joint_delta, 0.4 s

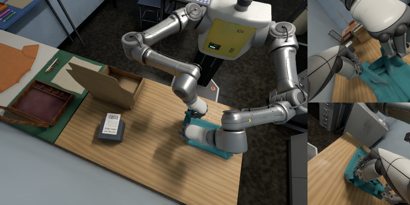R joints 75 54 -59 115 99 -67 -13, 576 -70 130, -1 -9 -100, 5 100 -9, 0, tips 19 52 131, 26 62 136, 5 58 135, -11 53 131. L joints 81 28 -56 73 106 -67 -37, 704 -76 130, -1 -12 -99, 4 99 -12, 0, tips 20 -55 129, 26 -64 137, 7 -59 135, -11 -54 132. Torso joints 582. Base. Camera 902 -184 812, -41 -13 -90, -33 95 1

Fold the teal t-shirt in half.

R538475491489501488533500t504534478i493471486m500488493r500500500 L497529520517518485495500t503471482i494531485m499513493r500500500 T501 B500500500
